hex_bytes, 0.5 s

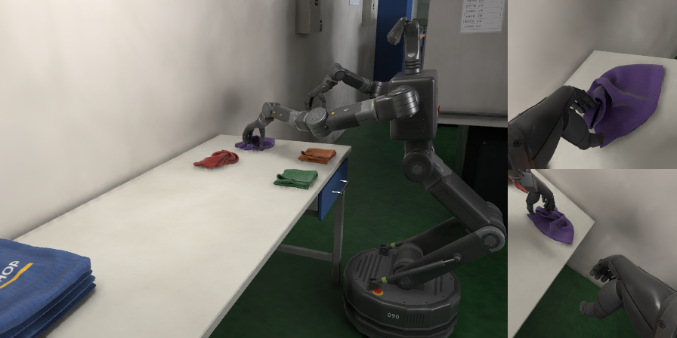R 308 448 2172, 0 100 0, -91 0 41, 56, tips 15 11 124, 21 82 125, 4 82 125, -13 83 122, -27 85 109. L -9 571 2013, -7 99 7, 73 10 -68, 56, tips 15 -11 124, 21 -82 125, 4 -82 126, -12 -83 122, -28 -85 109. Base. Camera 1405, -1 33 94, 100 3 0

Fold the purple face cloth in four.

8008008008008008006A68008008008008008008008008008008008008008008008028088568008008006C08008008008008008007FF7FF7F3800800800800800800800800800
